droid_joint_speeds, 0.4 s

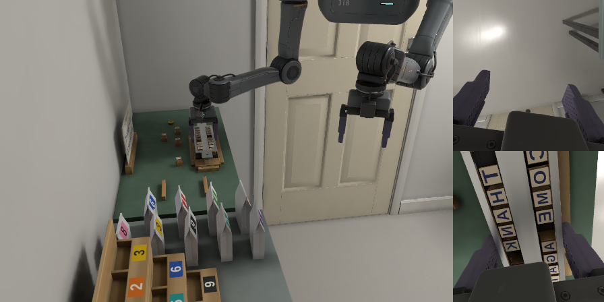R joints -2 -1 45 93 59 -91 51, 230 -536 56, 0 0 -100, -42 91 0, 79. L joints 34 -14 -17 78 -3 -114 25, 565 29 291, 0 0 -100, 0 -100 0, 94. Torso joints 670. Base. Camera 1543 -15 773, -83 -27 -48, -30 95 -2

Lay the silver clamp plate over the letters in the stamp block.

[0.10, -0.08, 0.14, -0.06, -0.07, 0.14, -0.07, 0.02, 0.00, 0.00, 0.00, 0.00, 0.00, 0.00, 0.00, 0.00, 0.000, 0.000, 0.000, 0.000]
